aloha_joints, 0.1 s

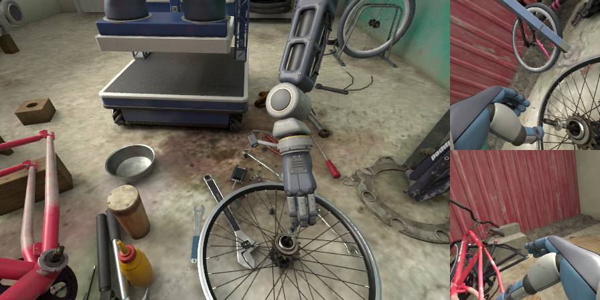R joints 60 51 -10 127 -71 -83 73, 535 -416 411, 68 61 -41, 71 -69 15, 81, tips 13 -10 103, 18 89 104, 3 90 105, -11 90 102. L joints 52 81 37 86 -4 -26 -62, 801 389 210, 27 21 -94, -96 6 -26, 40, tips 13 -13 104, 18 -66 105, 3 -66 105, -10 -66 102. Torso joints 37. Camera 1055 269 598, -74 -6 -67, -8 100 -1
[0.912, 1.416, 0.646, 1.501, -0.066, -0.446, -1.086, 0.49, 0.013, -0.013, 0.104, 0.018, -0.066, 0.105, 0.003, -0.066, 0.105, -0.010, -0.066, 0.102, 1.042, 0.888, -0.171, 2.216, -1.241, -1.444, 1.275, 1.00, 0.013, -0.010, 0.103, 0.018, 0.089, 0.104, 0.003, 0.090, 0.105, -0.011, 0.090, 0.102, 0.037]

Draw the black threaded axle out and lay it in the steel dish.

[0.911, 1.431, 0.646, 1.488, -0.075, -0.447, -1.085, 0.49, 0.013, -0.013, 0.104, 0.018, -0.065, 0.105, 0.003, -0.066, 0.105, -0.010, -0.066, 0.102, 1.042, 0.888, -0.171, 2.216, -1.241, -1.444, 1.275, 1.00, 0.013, -0.010, 0.103, 0.018, 0.089, 0.104, 0.003, 0.090, 0.105, -0.011, 0.090, 0.102, 0.037]
